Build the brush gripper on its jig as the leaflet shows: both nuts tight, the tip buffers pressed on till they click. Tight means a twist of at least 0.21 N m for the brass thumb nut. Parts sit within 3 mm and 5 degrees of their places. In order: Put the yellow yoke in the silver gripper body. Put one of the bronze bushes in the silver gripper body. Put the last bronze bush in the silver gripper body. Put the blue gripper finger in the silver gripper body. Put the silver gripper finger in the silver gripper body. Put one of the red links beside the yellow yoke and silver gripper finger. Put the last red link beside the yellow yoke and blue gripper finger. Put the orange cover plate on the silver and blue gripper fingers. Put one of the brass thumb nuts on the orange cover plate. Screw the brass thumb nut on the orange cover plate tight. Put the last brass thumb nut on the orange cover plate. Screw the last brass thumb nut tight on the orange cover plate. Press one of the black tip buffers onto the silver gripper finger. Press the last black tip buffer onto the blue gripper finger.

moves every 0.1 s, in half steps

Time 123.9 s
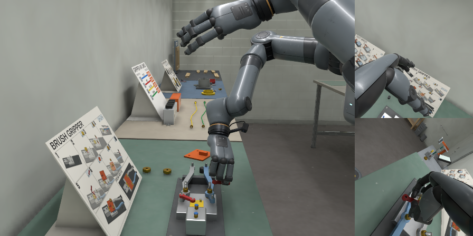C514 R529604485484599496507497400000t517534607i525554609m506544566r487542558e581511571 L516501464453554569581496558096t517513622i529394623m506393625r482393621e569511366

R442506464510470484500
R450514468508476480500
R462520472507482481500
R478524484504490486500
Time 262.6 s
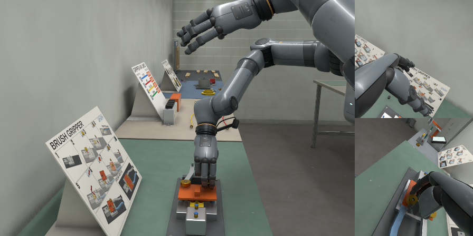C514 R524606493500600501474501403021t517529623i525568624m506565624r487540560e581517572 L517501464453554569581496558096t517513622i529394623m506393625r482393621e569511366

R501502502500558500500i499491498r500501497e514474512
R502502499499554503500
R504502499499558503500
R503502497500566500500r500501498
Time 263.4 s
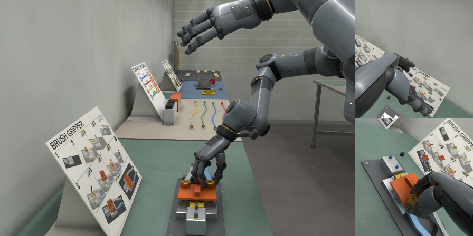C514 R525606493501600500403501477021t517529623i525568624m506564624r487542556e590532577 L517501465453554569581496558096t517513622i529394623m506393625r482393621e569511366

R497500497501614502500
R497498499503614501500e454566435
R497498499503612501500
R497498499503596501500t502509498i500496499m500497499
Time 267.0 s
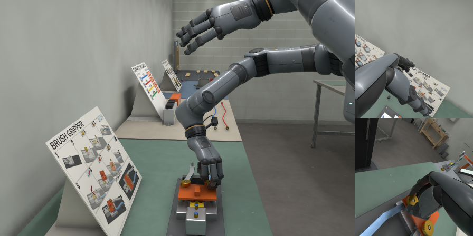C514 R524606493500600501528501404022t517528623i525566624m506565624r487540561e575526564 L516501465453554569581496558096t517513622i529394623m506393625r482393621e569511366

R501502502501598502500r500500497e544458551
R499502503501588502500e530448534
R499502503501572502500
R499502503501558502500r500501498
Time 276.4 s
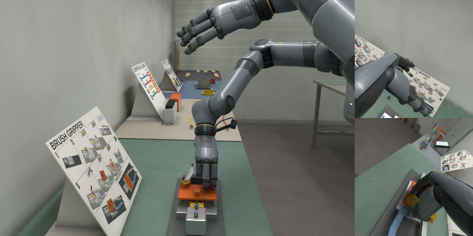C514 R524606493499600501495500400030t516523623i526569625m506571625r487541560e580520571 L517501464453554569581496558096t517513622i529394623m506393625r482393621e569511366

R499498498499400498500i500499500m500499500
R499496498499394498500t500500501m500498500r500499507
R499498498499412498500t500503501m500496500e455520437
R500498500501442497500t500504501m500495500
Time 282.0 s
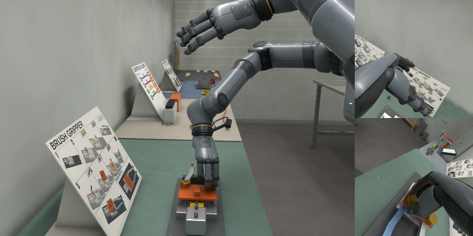C514 R524606493500600500504500400026t517527624i525568625m506570624r487540566e579520569 L516501464453554569581496558096t517513622i529394623m506393625r482393621e569511366

R501500497500502500500t500507498i500496499m500497499r500500499
R500500500500518500500t501514496i499493498m500494498r500500497
R500500500500532500500t502519494i499491497m500492497
R500500500503542501500t502517495m500494498r500500497
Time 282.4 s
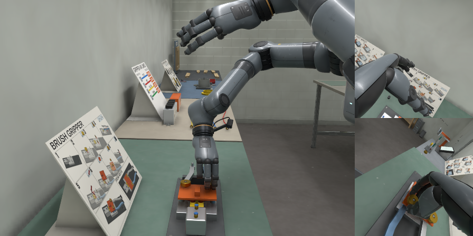C514 R524607493500600500493500400022t516529623i525567624m506567623r487541564e580519571 L516501465453554569581496558096t517513622i529394623m506393625r482393621e569511366

R498500501503548501500i499491498r500500497e509460508
R498500501501552502500t502511497i499493498m500496499
R497500503501554502500i499493499r500500497
R498500501500552500500t501512496i499492498
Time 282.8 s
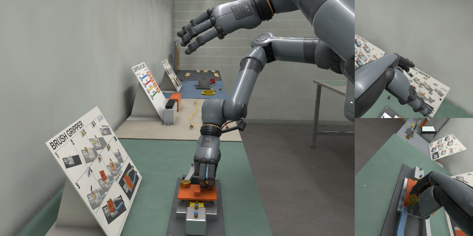C514 R525606493500600501458501409022t517529623i525567624m506566623r487541561e583513573 L517501464453554569581496558096t517513622i529394623m506393625r482393621e569510366

R498500501498552501500r500500497e526538523
R498500501501552502500t502515496i499491498m500496499
R497500499501566502500t502513497i499492498m500497499r500501498
R497500499501584502500t502515496m500495499
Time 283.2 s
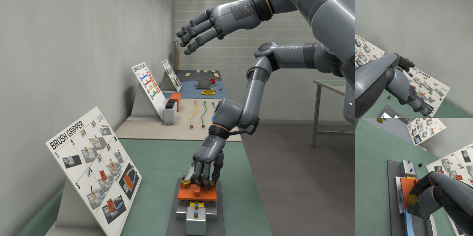C514 R525607493501600501425501434022t516528623i525567624m506566623r487541558e588523577 L516501464453554569581496558096t517513622i529394623m506393625r482393621e569511366

R496498501501596502500t502517495i499492498r500501499e504564492
R496498501501600502500t502518495i499491498m500495498r500501499
R496498501501598502500r500501499e471554463
R496498501501598502500m500495498
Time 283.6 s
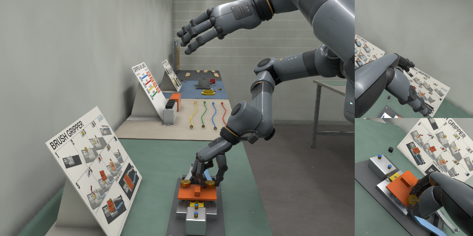C514 R525607493501600499400501499022t517528623i525567625m506566623r486542557e587537573 L517501464453554569581496558096t517513622i529394623m506393625r482393621e569511366

R497498503503600501500e457554438
R497498503502600499500
R499498503504582499500
R499500503504558499500
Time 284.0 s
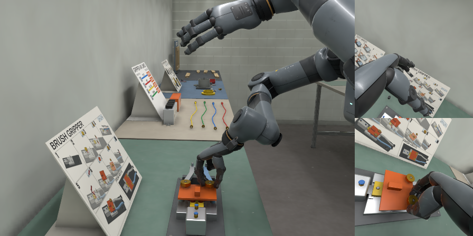C514 R525607493500600499422501563022t516528624i525566625m506565623r486543556e579548560 L516501464453554569581496559096t517513622i529394623m506393625r482393621e569511366

R499500503502534499500e487512473
hold
hold
hold
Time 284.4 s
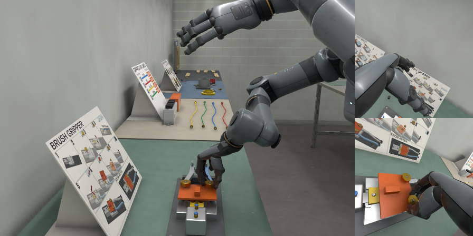C514 R525607493500600499433500574022t516528624i525566625m506565623r486543556e578550556 L516501464453554569581496558096t517513622i529394623m506393625r482393621e569511366

Rt503518495
R501498504t501509498i500496499m500498499
Rt500499500i500501500m500501500
R501498504500498500500
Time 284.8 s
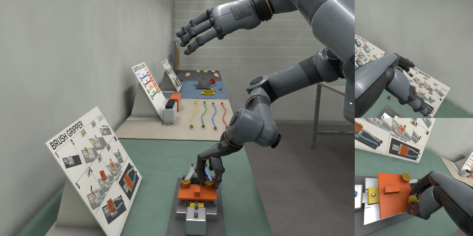C514 R524607493500600500433500574024t516526624i525567625m506566623r486543556e578550556 L516501464453554569581496558096t517513622i529394623m506393625r482393621e569511366

R501498502500494500500t500499500i500502500m500502500
R503500501501482497500t500499500i500502500m500503500
R500500500501468497500i500503500
R500500500499440498500t500499499i500502500m500501500
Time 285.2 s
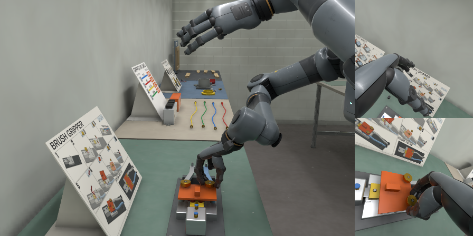C514 R525607493500600500424500565028t516524624i526569625m506568623r486543556e579548559 L516501464453554569581496558096t517513622i529394623m506393625r482393621e569511366

R498500501497414499500m500499500e532450565
R501500502498400501500m500499500
R501500502498396501500
R503502501497398499500e537438551
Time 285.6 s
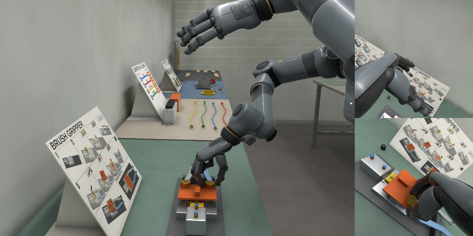C514 R524607493500600501400500493029t516523623i526570625m506568623r486543556e586538572 L517501465453554569581496558096t517513622i529394623m506393625r482393621e569511366

R500502500497398499500m500501501r500499502
R500500500497398499500t500500501r500499505
R500502500499404496500r500499505
R500502500497422499500e475430489
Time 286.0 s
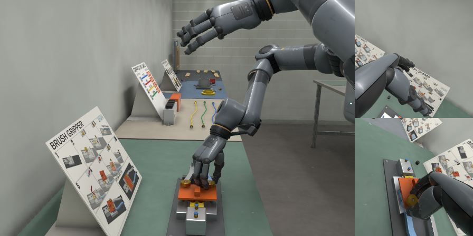C514 R524607493500600501430501429030t516523624i526570625m506569624r487541561e588524577 L517501465453554569581496558096t517513622i529394623m506393625r482393621e569511366

R499502503497442499500
R499502503499452498500
R501502502501454497500m500501500e464446465
R500502500502452499500i500499500m500503500e476480476
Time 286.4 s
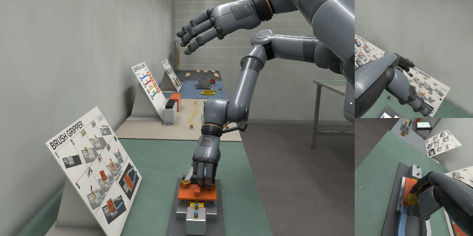C514 R524606494499600500459500409029t516523624i526572625m506566624r487541562e582510572 L517501465453554569581496558096t517513622i529394623m506393625r482393621e569511366

R503502497499448498500e486524490
R504502494499446496500m500505501e493552498
R503500495499446498500i500497500e494558496
R502500499499450498500m500500501
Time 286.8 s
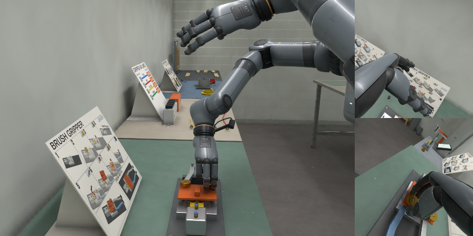C514 R524607493500600500497500400030t516523624i526569625m506571624r487541562e580518571 L516501464453554569581496558096t517513622i529394623m506393625r482393621e569511366

R500500500499456498500m500499500
R499500498500472500500i500500499r500499501
hold
Ri500501500
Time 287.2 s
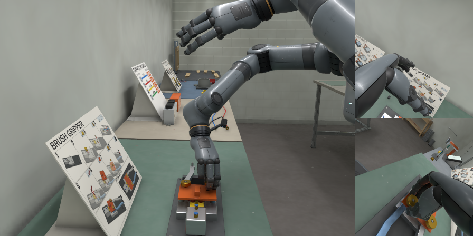C514 R524607493500600500513500401030t516523624i526569624m506569624r487540563e578522568 L516501464453554569581496558096t517513622i529394623m506393625r482393621e569511366

Rt501503499r500500504
Rt501507499i500497500m500496500
Rt501506500i500495500
Rt500501500m500496500
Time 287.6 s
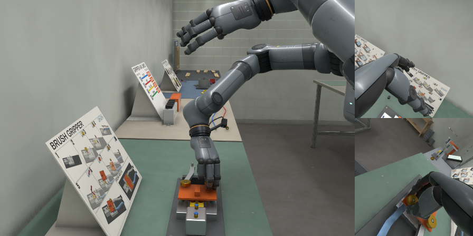C514 R524607493500600500513500401024t517527624i525568625m506567624r487541566e578522568 L516501464453554569581496558096t517513622i529394623m506393625r482393621e569511366

R500498500t500501500i500499500m500499500
Rt501515496i500494498m500494498r500500499
Rt503527490i499488496m500489495r500500497
Rt504533487i499484495m500485494
Rt504531488m500486494r500500497
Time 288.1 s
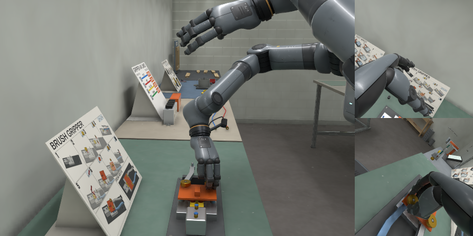C514 R524607493500600500513500401021t516529623i525567624m506566624r487541564e578522568 L516501465453554569581496558096t517513622i529394623m506393625r482393621e569511366

Rt504531488i499483495m500485494r500500497
hold
Rr500500497
R500500500500502500500
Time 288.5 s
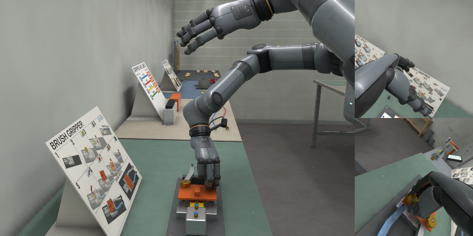C514 R524607493500600500513500401021t516529623i525567624m506565624r487541560e578522568 L516501464453554569581496558096t517513622i529394623m506393625r482393621e569511366

R500500500500512500500r500501497
R500500500500526500500
R500500500502542499500
R499502503503558501500t505531487r500501498e516464518
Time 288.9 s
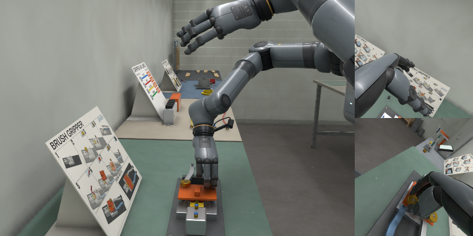C514 R524607493500600501489501401020t516529623i525567624m506565624r487542558e580520571 L516501464453554569581496558096t517513622i529394623m506393625r482393621e569511366

R499502503503564501500
R499502503501562502500e521486519
R500502500500558500500e534528527 Le500502500
R500502500498562501500e541564529
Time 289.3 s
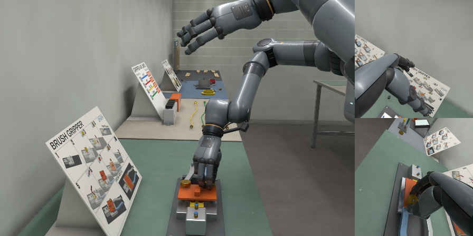C514 R524606493501600501447501415020t517529623i525567625m506565624r486542556e585518575 L517501464453554569581496558096t517513622i529394623m506393625r482393621e569511366

R498500501501566502500
R498500501501570502500
R497500499501572502500
R498498501501572502500
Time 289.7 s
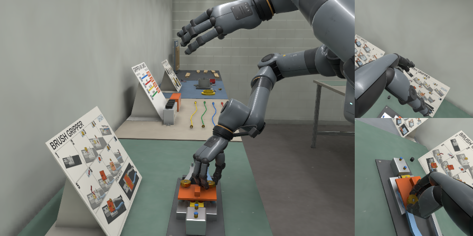C514 R525607493501600500412501452020t517529623i525567625m506565624r486542556e592532578 L517501464453554569581496558096t517513622i529394623m506393625r482393621e569511366

R498498501501570502500
R496498501501570502500
R496498501501564502500
R496498501502540499500
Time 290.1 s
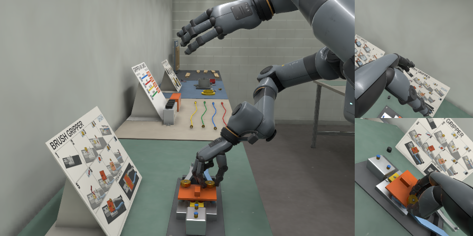C514 R525607493500600499400500497020t516529623i525567625m506565624r486542556e591542574 L517501464453554569581496558096t517513622i529394623m506393625r482393621e569511366

hold
hold
hold
R499498503501516502500
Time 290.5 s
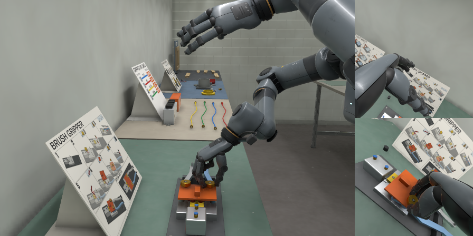C514 R525607493500600500400500500021t516529623i525566625m506565624r486542556e590544573 L517501464453554569581496558096t517513622i529394623m506393625r482393621e569511366

R499498503501530502500
R499498503502522499500e487506487
hold
hold
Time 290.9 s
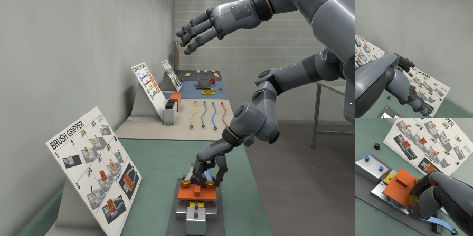C514 R525607493500600500401500513021t515529623i525566625m506565624r486542556e588545571 L516501464453554569581496558096t517513622i529394623m506393625r482393621e569511366

R499498503500516500500
R499498503500530500500
R498498501502522499500
R498498501502508499500
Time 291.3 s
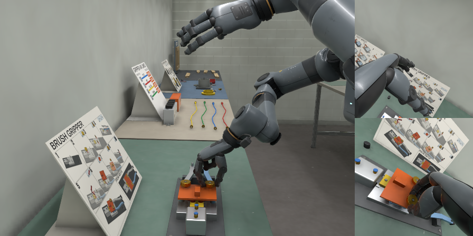C514 R525607493500600500404500527020t514529623i525566625m506563624r486542556e587548568 L516501464453554569581496558096t517513622i529394623m506393625r482393621e569511366

R498498501
Rt508532487m500488495
Rt507525491i499488496m500491496
Rt502509498i500496499m500497499
Rt500499500i500501500m500501500
Rt500499500i500501500m500501500
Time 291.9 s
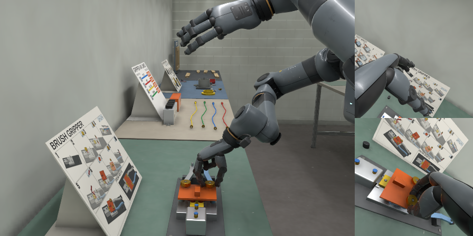C514 R525607493500600500404500527023t514526623i525567625m506565624r486542556e587548568 L516501464453554569581496558096t517513622i529394623m506393625r482393621e569511366

Rt500499500i500502500m500502500
Rt500499500i500503500m500502500
Rt501496499i500504500m500504500r500499502
Rt502496500i500502500m500504500r500499505
Rt503498500r500500506
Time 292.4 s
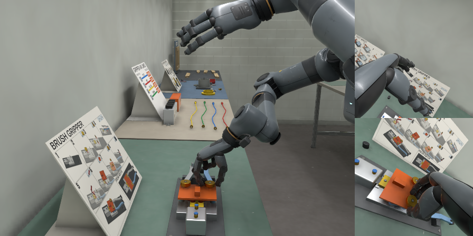C514 R524607493500600500404500527031t515523623i526571625m506569624r487541558e587548568 L516501464453554569581496558096t517513622i529394623m506393625r482393621e569511366

Rr500499506
Rt501501500m500501500r500499505
Rr500499504
hold
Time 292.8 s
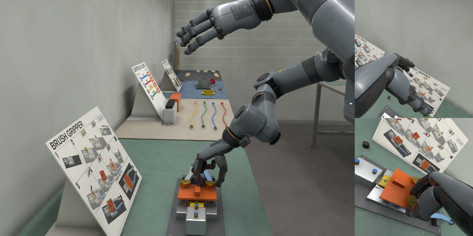C514 R525607493500600500404500527032t517522623i526571625m506570624r487540565e587548568 L516501464453554569581496558096t517513622i529394623m506393625r482393621e569511366

hold
R499500498
Rt500502500i500497500m500498500
Rt500504500i500495500m500496500
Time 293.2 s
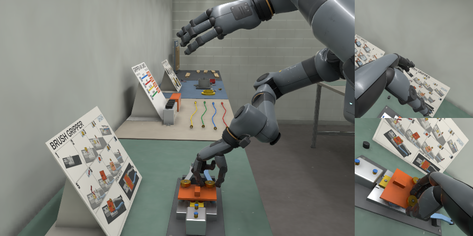C514 R524607493500600500404500527030t517523623i526570625m506569624r487540566e587548568 L516501464453554569581496558096t517513622i529394623m506393625r482393621e569511366

Rt500504500
Rt500499500i500495500m500496500
Ri500497500m500496500
Ri500500499m500496500
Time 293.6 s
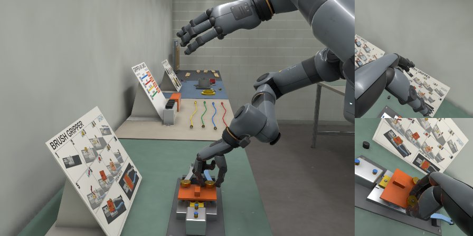C514 R524607493500600500404500527026t517523623i525566625m506565624r487540566e587548568 L516501464453554569581496558096t517513622i529394623m506393625r482393621e569511366

Ri500498499m500501500
Rt501513497i499493498m500496498r500500499
R502500499t502524494i499487497m500491496r500500497
R502500499500502500500t502519495i499489497m500492497
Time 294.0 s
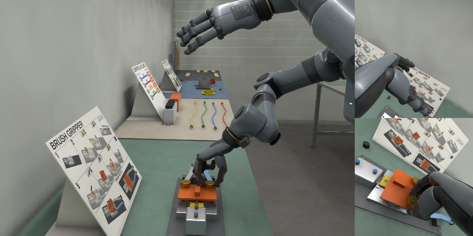C514 R524607493500600500404500527022t517526623i525565624m506564624r487541564e587548568 L516501464453554569581496558096t517513622i529394623m506393625r482393621e569511366

R502500499500506500500t502521494i499487496m500491496r500500497
R500500500500516500500t502522493i499486496m500490496r500500497
R500500500500524500500
R502500499500518500500r500500497
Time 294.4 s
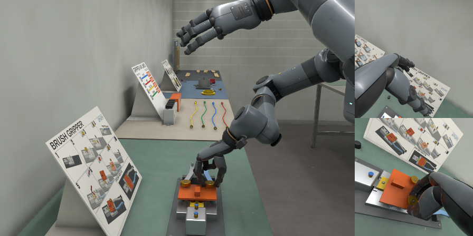C514 R524607493500600500408500539021t515527623i525564624m506564624r487541561e586550565 L516501464453554569581496558096t517513622i529394623m506393625r482393621e569511366

Rt504523493
Rt506525492i499486495m500488495r500501497
Rt506528490i499484494m500487494
R500500500500502500500t507531488i499482494m500485494r500501498
